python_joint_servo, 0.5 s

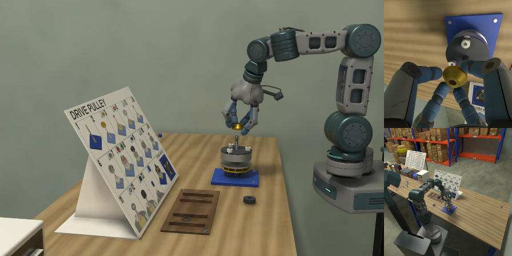R joints -57 61 -10 114 40 57 -69, 451 -26 189, 18 -37 -91, 89 45 -1, 34, tips 0 -27 158, 43 0 160, 0 27 158, -10 0 156. Torso joints 540. Base. Camera 776 1394 473, -12 -97 -21, -99 12 1
arm.servo_j([-0.994, 1.071, -0.179, 1.988, 0.706, 0.990, -1.204])
arm.gripper.move(0.034)
arm.move_thumb(0.000, -0.027, 0.158)
arm.move_index(0.043, 0.000, 0.160)
arm.move_middle(0.000, 0.027, 0.158)
arm.move_ring(-0.010, 0.000, 0.156)
torso.move(0.540)
base.move(0.000, 0.000, 0.000)

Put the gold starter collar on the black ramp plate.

arm.servo_j([-1.009, 1.044, -0.139, 1.980, 0.724, 0.977, -1.140])
arm.move_thumb(0.000, -0.026, 0.158)
arm.move_index(0.033, 0.000, 0.158)
arm.move_ring(0.000, 0.000, 0.151)
